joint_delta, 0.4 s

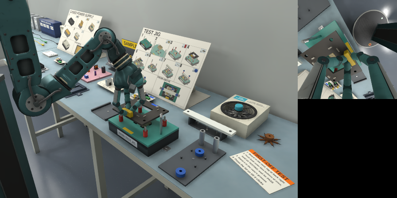R joints -36 -7 133 -30 -97 -140, 330 114 128, -1 0 -100, -96 27 1, 8, tips 0 -9 148, 16 9 152, -8 4 148. Torso joints 743. Base. Camera 427 -644 567, -4 88 -46, 100 4 -1

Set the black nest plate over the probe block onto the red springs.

R513491464520539522497t500512492i471483480m520489485 B500500500
